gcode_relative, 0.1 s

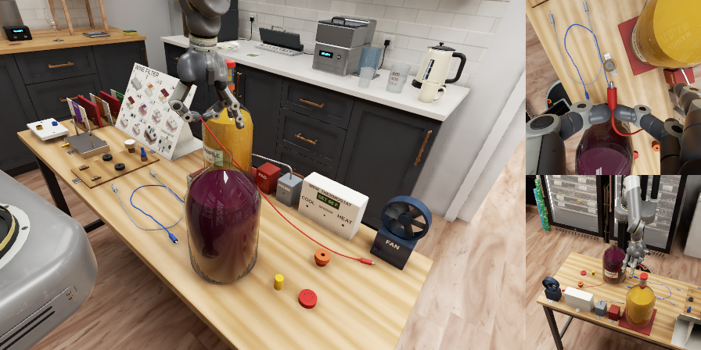R 579 127 298, 2 11 -99, 84 -53 -5, 3, tips 0 -16 157, 30 94 176, 0 11 160, -30 95 176. Base. Camera 53 -359 610, 72 40 -56, 52 -85 6

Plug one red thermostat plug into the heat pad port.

G91 G1 X-2.8 Y17.2 Z1.1 A-0.4 B0.3 C-3.7 S0.0
